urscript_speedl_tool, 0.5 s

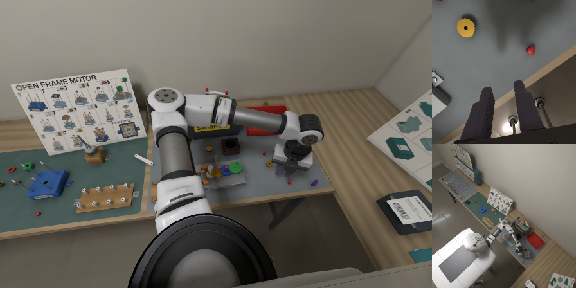R 238 571 316, 0 100 -1, 95 0 -31, 25. Base. Head -9 52. Camera 664, 0 79 61, 100 0 0

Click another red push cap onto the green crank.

speedl(in_tool([0.035, 0.081, 0.075, -0.01, -0.01, 0.23]), a=5)
rq_move(198)
set_base([0.000, 0.000, 0.000])
set_head([0.00, 0.00])
